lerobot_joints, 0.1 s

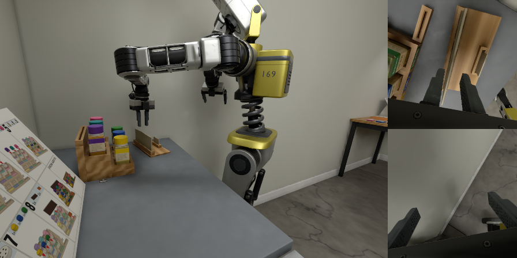R joints 142 -7 -132 135 -60 67 0, 255 -164 253, 12 -64 -76, -98 -19 0, 110. L joints 80 39 -93 90 82 -81 33, 480 182 140, 0 0 -100, -32 -95 0, 26. Torso joints 488. Base. Camera -195 779 344, 51 -82 -25, -84 -54 4
{"right_j1.pos": 142.3, "right_j2.pos": -7.4, "right_j3.pos": -132.0, "right_j4.pos": 134.6, "right_j5.pos": -59.9, "right_j6.pos": 66.8, "right_j7.pos": 0.1, "right_grip.pos": 100, "left_j1.pos": 80.3, "left_j2.pos": 38.8, "left_j3.pos": -93.5, "left_j4.pos": 90.0, "left_j5.pos": 82.4, "left_j6.pos": -80.7, "left_j7.pos": 33.3, "left_grip.pos": 24, "t1.pos": 487.8, "forward.pos": 0.0, "left.pos": 0.0, "turn_left.pos": 0.0}

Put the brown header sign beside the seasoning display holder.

{"right_j1.pos": 142.3, "right_j2.pos": -7.4, "right_j3.pos": -132.0, "right_j4.pos": 134.6, "right_j5.pos": -59.9, "right_j6.pos": 66.8, "right_j7.pos": 0.1, "right_grip.pos": 100, "left_j1.pos": 80.1, "left_j2.pos": 39.2, "left_j3.pos": -93.4, "left_j4.pos": 90.1, "left_j5.pos": 82.4, "left_j6.pos": -80.2, "left_j7.pos": 33.2, "left_grip.pos": 24, "t1.pos": 487.7, "forward.pos": 0.0, "left.pos": 0.1, "turn_left.pos": 0.0}
